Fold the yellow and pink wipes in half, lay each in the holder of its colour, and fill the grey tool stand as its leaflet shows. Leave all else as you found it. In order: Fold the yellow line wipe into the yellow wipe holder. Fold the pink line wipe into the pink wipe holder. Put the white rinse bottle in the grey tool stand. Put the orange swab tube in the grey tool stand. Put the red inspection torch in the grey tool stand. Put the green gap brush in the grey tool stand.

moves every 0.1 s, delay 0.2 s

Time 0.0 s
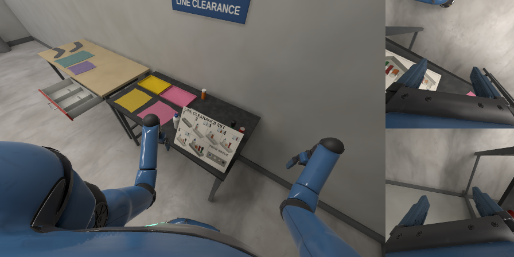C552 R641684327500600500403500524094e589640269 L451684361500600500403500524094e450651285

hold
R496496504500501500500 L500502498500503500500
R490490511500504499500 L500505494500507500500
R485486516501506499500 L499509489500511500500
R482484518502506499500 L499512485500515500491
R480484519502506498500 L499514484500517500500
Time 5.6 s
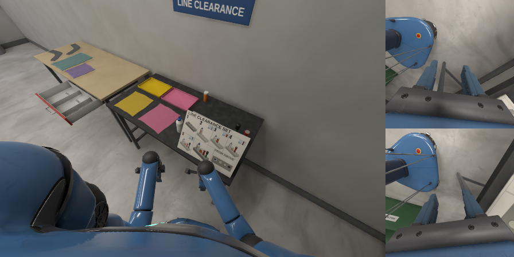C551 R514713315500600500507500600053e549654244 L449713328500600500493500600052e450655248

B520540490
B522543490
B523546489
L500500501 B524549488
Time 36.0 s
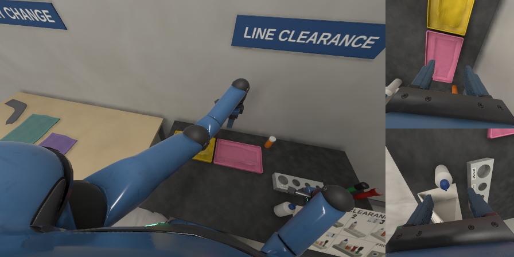C552 R621679285514598511522486597074e556655233 L551652383500600500522500598062e501603321

hold
hold
R501501500 L501501500
hold
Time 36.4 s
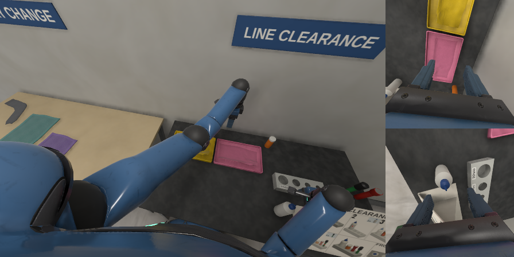C552 R621679285514598511522486597074e556655233 L551653383500600500522500598062e502603321

hold
hold
R499505500498500502500
R498512499496500505500
R497519499496500506500
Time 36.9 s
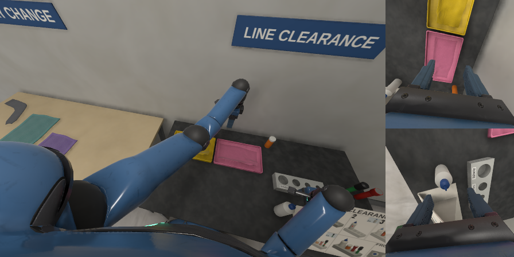C552 R621680285514598511522487597074e557655233 L552653383500600500522500598062e502603321

R498525499496500506500
R498529499496500505500
R498531499497500504500
R499529499498500503500
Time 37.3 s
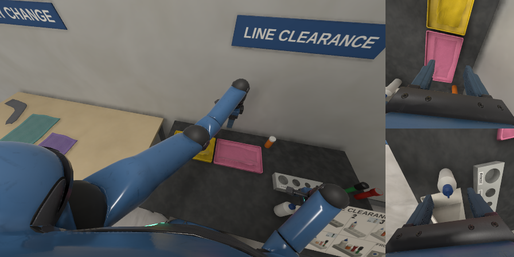C552 R620689284505600504522495597074e558655234 L551653383500600500522500598062e502603321

R499526499498500503500
R499520500
R500513500
R500506500
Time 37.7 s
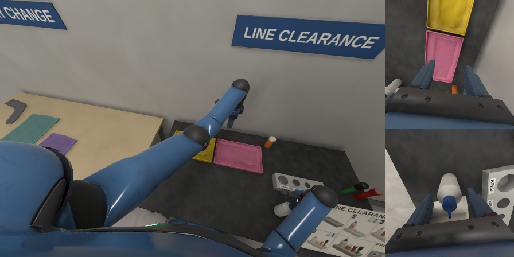C552 R620702284500600500523500597074e558655234 L552653383500600500522500598062e502603321

hold
hold
R500500500500500500475
R500500500
hold
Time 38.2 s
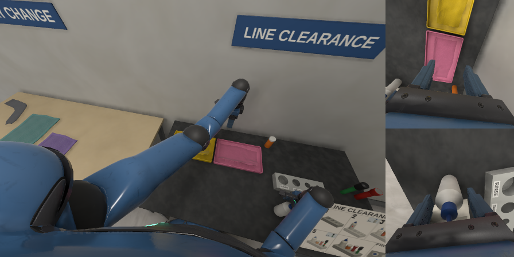C552 R620705284500600500523500597074e558655234 L552653383500600500522500598062e502603321

hold
hold
hold
hold
hold
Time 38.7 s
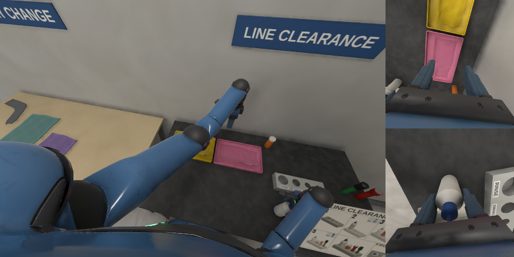C552 R620705284500600500523500597053e558655234 L552653383500600500522500598062e502603321

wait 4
R499499499
hold
hold
R500498500
hold
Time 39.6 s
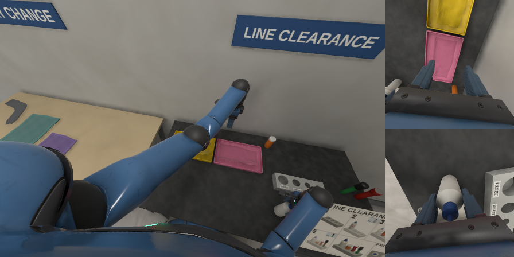C552 R619705284500600500523500597052e558655234 L551653383500600500522500598062e502603321

R500497500
R499489500
R500480503
R503476514500501499500
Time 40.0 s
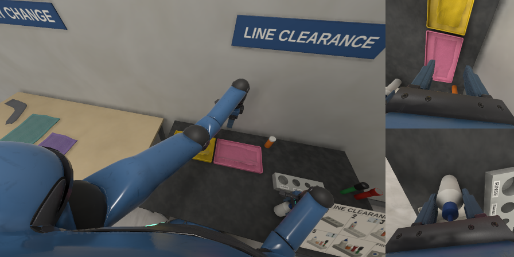C552 R619701284500600500523500597052e558655234 L551653383500600500522500598062e502603321

R506476525
R511478536
R515481542
R518483544
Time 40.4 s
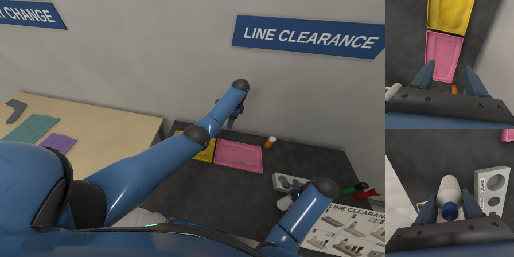C551 R623691297501600500523500597052e566654242 L552653383500600500522500598062e502603321

R520485543
R521487541 L500499499
R520490538
R516497530
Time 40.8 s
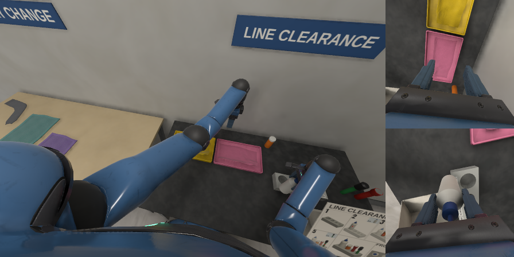C552 R632686316500600500524500597052e578648257 L552653383500600500522500598062e502603321

R511505520
R506511510
R501513502
R499508499
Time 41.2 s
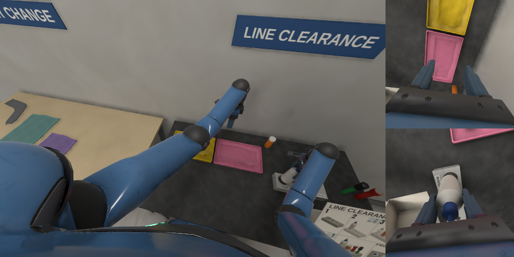C552 R636688324500600500523500597052e584644264 L552653383500600500522500598062e502603321

hold
hold
hold
hold
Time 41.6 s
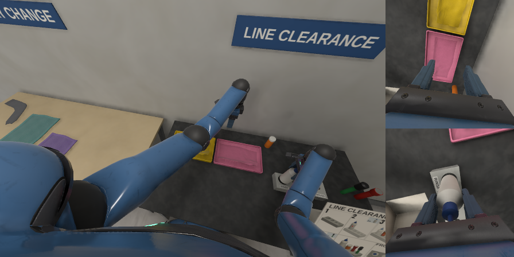C552 R636691324501600500523500597052e584644264 L552653383500600500522500598062e502603321

R499501500
R499502501
R499503500
R499503500
R499504500
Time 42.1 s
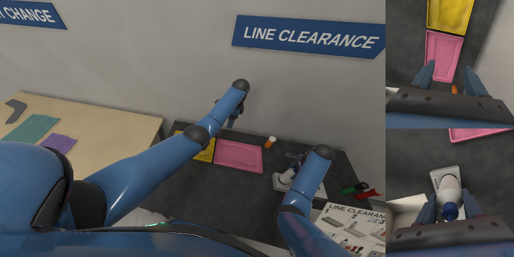C552 R636692324501600500523500597052e584644264 L552653383500600500522500598062e502603321

R500504500
R500504499
R500504499
R499504500
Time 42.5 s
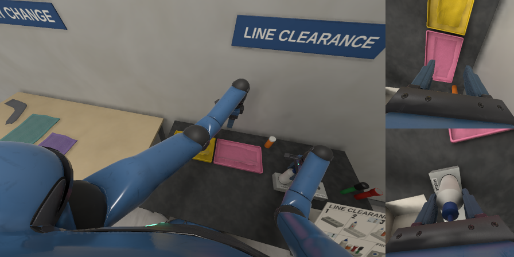C552 R636695324501600500523500597052e583644264 L552653383500600500522500598062e502603321

R499504500
R500504499
R500504499
R500504500
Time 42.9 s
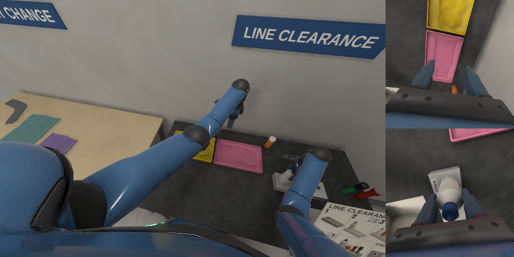C552 R636697324501600500523500597052e583645264 L552653383500600500522500598062e502603321

R499504500
R499504500
R500504500
R500504500
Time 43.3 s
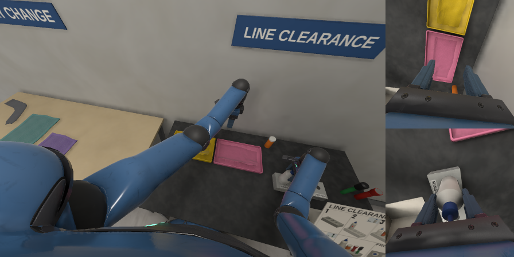C552 R636700324501600500523500597052e583645264 L552653383500600500522500598062e502603321

R500504499
R499504499
R499503500
R500503500
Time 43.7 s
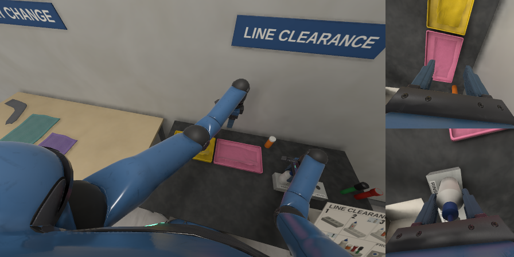C552 R636702324501600500523500597052e583645263 L552653383500600500522500598062e502603321

R500502500
hold
hold
hold
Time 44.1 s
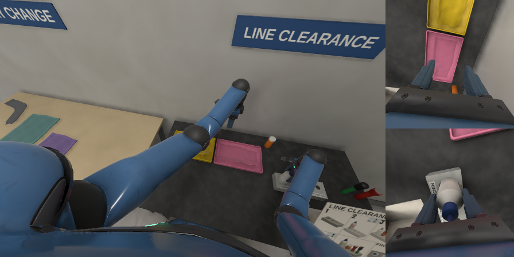C551 R636703324501600500523500597052e583645264 L552653383500600500522500598062e502603321

R500502500500500501515
hold
hold
hold
hold
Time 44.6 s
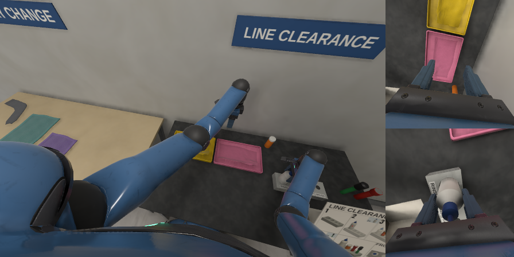C551 R636703324500600500523500597068e583645264 L552653383500600500522500598062e502603321

hold
R500493499 L493500501
R500483499 L483502503
R499473500 L470505506501500500500
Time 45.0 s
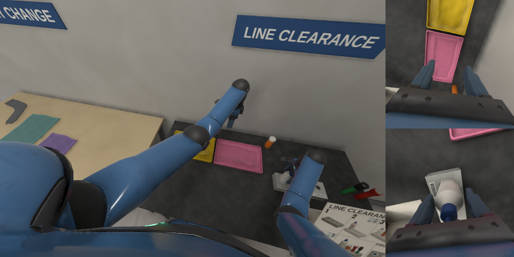C552 R636703324500600500523500597067e583645264 L551653383500600500522500598062e501604321

R499467500 L459506510
R499463497502500497500 L452507511501500500500
R499459492505500493500 L450507511
R498457486508500491491 L450508511501500500500
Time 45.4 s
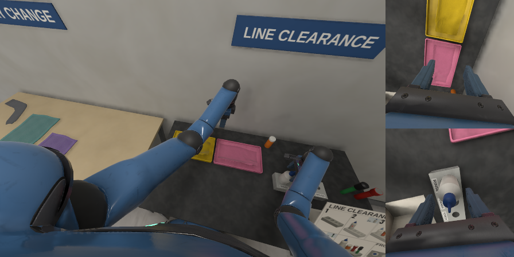C552 R636688324502600502523498597067e583645263 L534655387500600501522499598062e491614321

R498457480510500489500 L450507511
R497457477511500488489 L450507511501499500500
R497457476512500487500 L450507511
R497458477511500488500 L450507511501500500500
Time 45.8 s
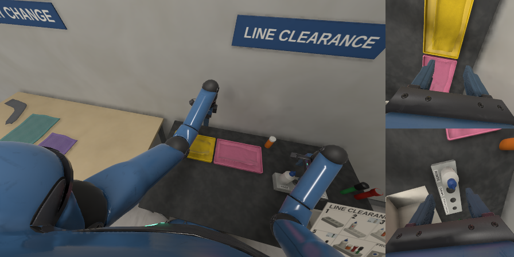C552 R635671317516598515522482596066e577650254 L514659392501600503522497598062e479622321

R498460479510500489500 L450505511
R498466482508500490500 L450504511501500501500
R499476486506500493500 L449503510
R499486492504500496500 L450502510
